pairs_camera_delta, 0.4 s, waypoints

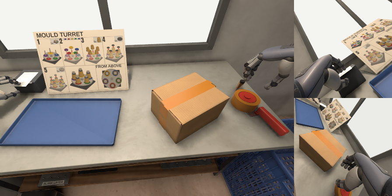R 358 -55 445, 0 70 72, -66 -54 52, 43, tips 15 18 124, 21 76 126, 4 76 125, -12 75 122, -27 78 110. L -617 -48 653, 20 -17 96, -14 97 20, 26, tips 15 -26 124, 21 -67 126, 4 -67 126, -13 -67 122, -28 -70 109. Base. Head 4 46. Camera 1292, 0 -70 -72

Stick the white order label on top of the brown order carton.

R: position x=+0 y=+0 z=+0 grip=+1 thumb thumb_x=+0 thumb_y=+0 thumb_z=+0 index index_x=+0 index_y=+1 index_z=+0 ring ring_x=+0 ring_y=+0 ring_z=+0 little little_x=+0 little_y=+1 little_z=+0 | L: position x=+5 y=-12 z=+12 rotation rx=-0.1 ry=+0.2 rz=+0.4 grip=+1 thumb thumb_x=+0 thumb_y=+0 thumb_z=+1 index index_x=+0 index_y=+0 index_z=+0 little little_x=+0 little_y=+0 little_z=+0 | base forward=+0 left=+0 turn_left=+0.0
